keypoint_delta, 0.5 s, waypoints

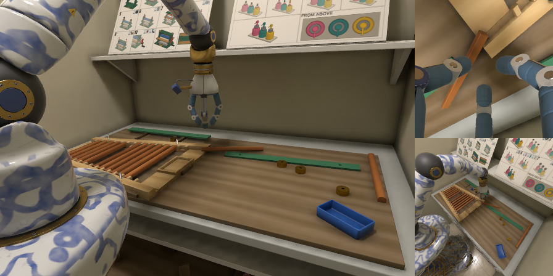R -18 225 820, -2 100 5, 3 -4 100, 30, tips 0 -23 147, 20 12 147, -20 12 147. Base. Camera 1147, -2 32 95, 100 5 0

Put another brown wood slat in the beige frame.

R582566499503501509499500500t500500500i500500500m500500500 B500500500
